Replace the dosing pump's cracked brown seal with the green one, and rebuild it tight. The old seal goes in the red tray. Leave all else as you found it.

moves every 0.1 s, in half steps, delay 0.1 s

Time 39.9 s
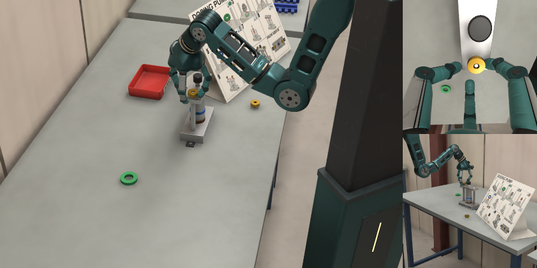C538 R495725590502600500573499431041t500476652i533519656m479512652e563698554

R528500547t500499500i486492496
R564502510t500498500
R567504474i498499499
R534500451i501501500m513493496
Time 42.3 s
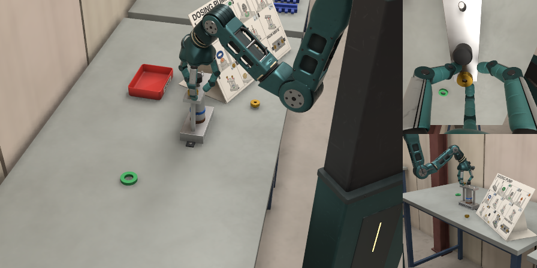C538 R504725594500600500573500432035t500475652i520512652m474515654e567698554

R455500452t500502500m503498499
R442504479t500512497
R452502520t500512497m498501500
R468498556t500504499
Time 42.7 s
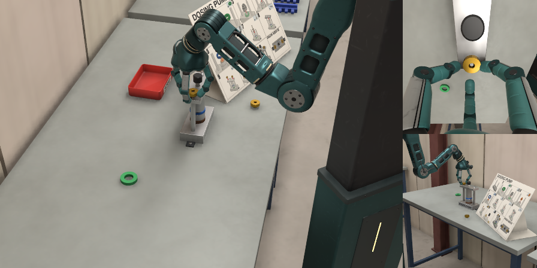C538 R497725588501600500573499432036t500475652i527516654m480512652e564698553

R500498566t500500501i490494498
R544500538t500498501i486492497
R549502500i494497498
R522504472i499499500
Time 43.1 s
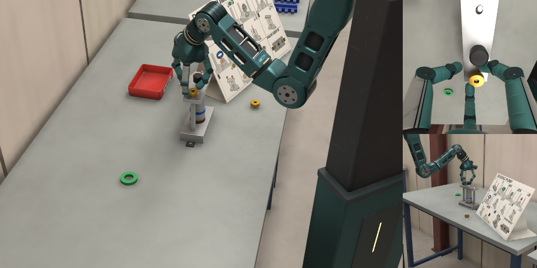C538 R499724596499600499573500432039t500476653i521512652m469518655e563697557

R498500467i501501500m512493497
Rm509495498
Rm502499500
hold
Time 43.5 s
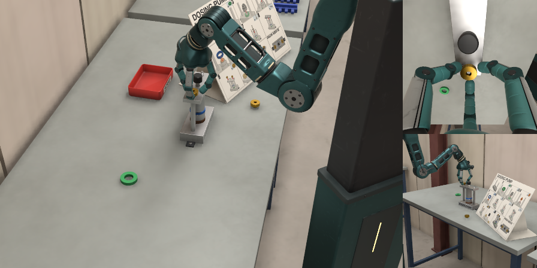C538 R500724591500600500573500432031t500475653i521512652m480511652e565698554

hold
hold
hold
R502498497
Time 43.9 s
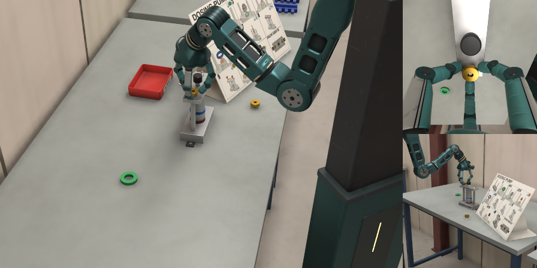C538 R500724592500600500573500432032t500475653i521512652m479512652e565698554

hold
hold
hold
R480500494
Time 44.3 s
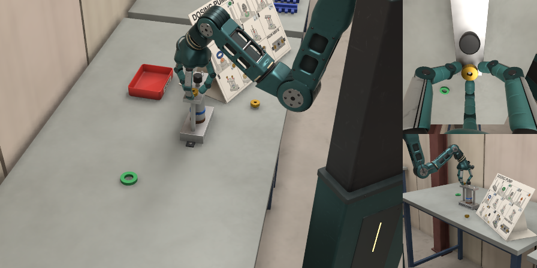C538 R500724592500600500573500432032t500475653i521512652m479512652e565698554

R464498492
R472498519
R492500546i492495498
R532502534i490494497
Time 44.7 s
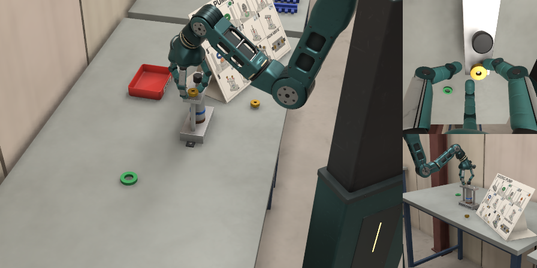C538 R496724594500600500573500432037t500475653i527516654m479512652e561697556

R568502501i495497499
R565502470i499500500
R534498455m511494497
R483498447
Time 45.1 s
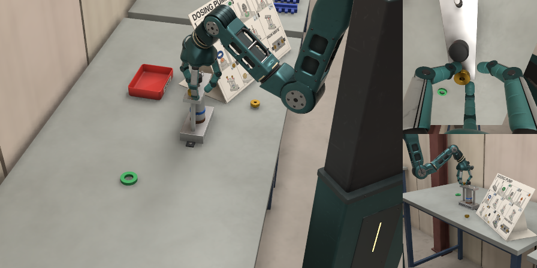C538 R505724592500600500573500432035t500473653i520512652m476514653e568699554

R448502449t500506498m501499499
R439504487t500513496m499500500
R453502536t500512496
R483496559t500502499
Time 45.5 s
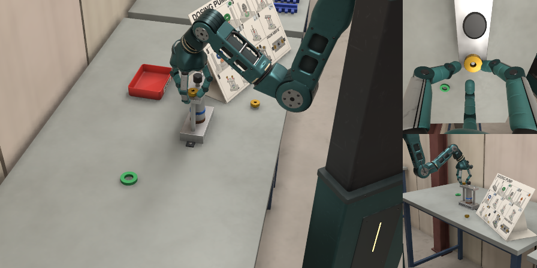C538 R496725588502600500573499432038t500476652i529517654m479512652e564698553

R511496561t500499501i488493497
R548502533i487492496
R568502494t500498501i495497499
R552504461i499500500m510494498
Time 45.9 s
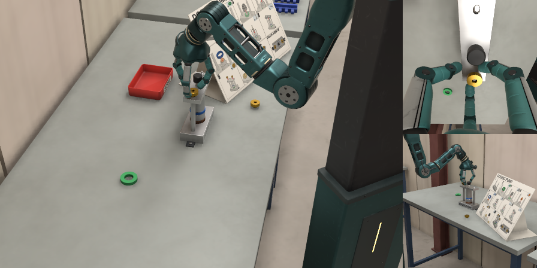C538 R500724596499600499573500432040t500476653i520512652m468519655e563697556

R507498444i502501501m513493497
R468498448m505497499
R444504461t500510497m501500500
R447504507t500514496
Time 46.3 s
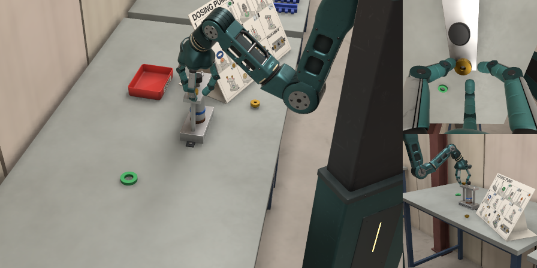C538 R500724587499600500573501431037t500467655i521512653m480511652e567699553

R462498554
R495496567t500501500m499501500
R527498548t500498501i486492496
R557502513i491495497
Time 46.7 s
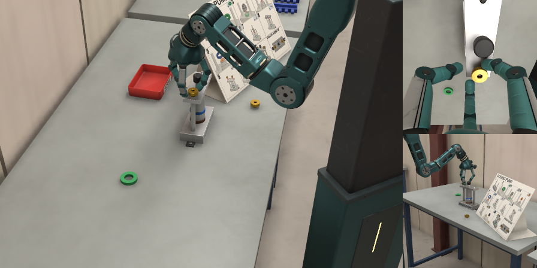C538 R497724595500600500573500432034t500477652i525514654m478512653e560697557

R570502480i498499499
R540500453m512493497
R488498440m510494497
R452500454m503498499
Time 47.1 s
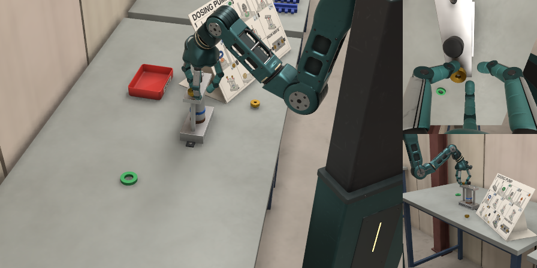C538 R505723591500600501573501431038t500468655i521512652m478513653e569699553

R441504476t500513496m499500500
R452502523t500512497
R472498561t500504499
R509496565t500500501i490494498
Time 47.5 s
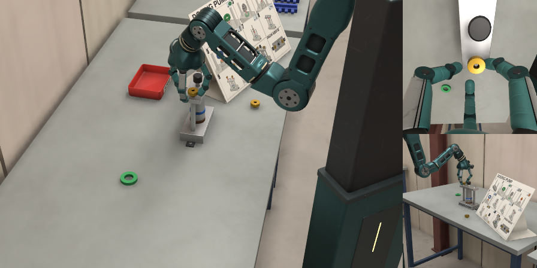C538 R496724590502600500573499431040t500477652i532519655m479512652e562697554

R544500535t500498501i487492497
R560502498i495497498
R562504470t500499500i499500500m508495498
R519500448m512493497
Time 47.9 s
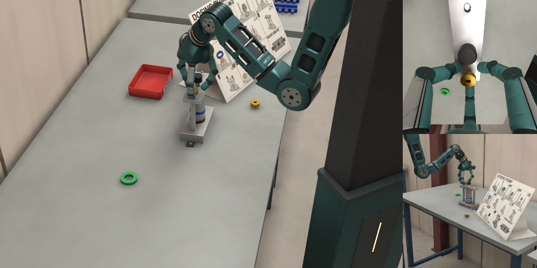C538 R503724594500600499573500432037t500476653i520511652m471517654e566698555

R469498439m506497499
R441502462m501499500
R445504498t500514496
R460500540t500508498
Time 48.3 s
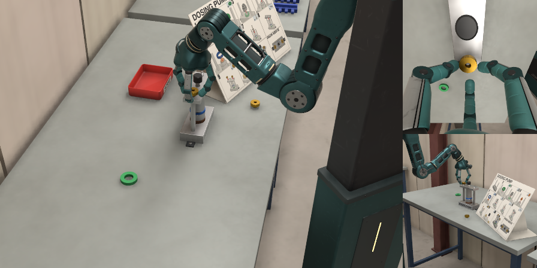C538 R498724587500600500573500432034t500473653i522513653m480512652e565698553

R482498568t500501499
R521500554t500499500i488493496
R553502518499502502500t500498501i490494497
R536502484501514498500i497499499m502499499
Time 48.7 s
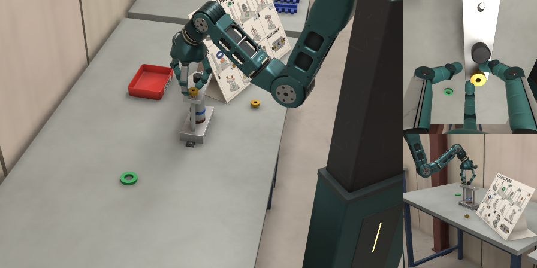C538 R497723596500600500573500432035t500476652i523513653m477513653e561697557

R506502467501532498500m510494497
R493500475502558501500i502501501m510494497
R495500494500572500500m504498499
R493500503501548498500m501500500
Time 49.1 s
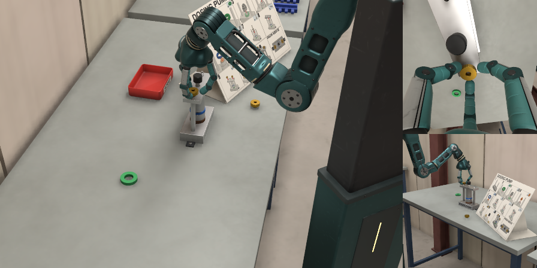C538 R500724591499600500548500412032t500475653i521512652m479512652e563698554

R496500502501516498500m499501501
R498500499500502500500
hold
hold
